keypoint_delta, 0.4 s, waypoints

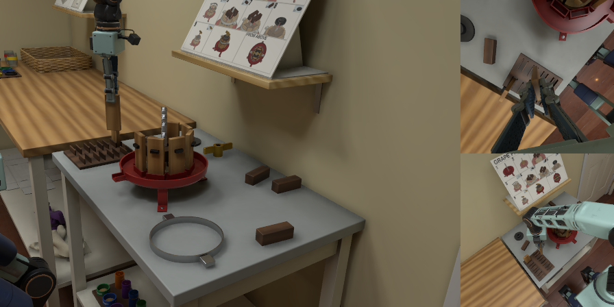R -325 340 1267, 0 100 1, -10 1 -100, 11. Base. Camera 550, 2 37 93, 100 -5 0

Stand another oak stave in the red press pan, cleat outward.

R536485446489500488512499513 B500500500
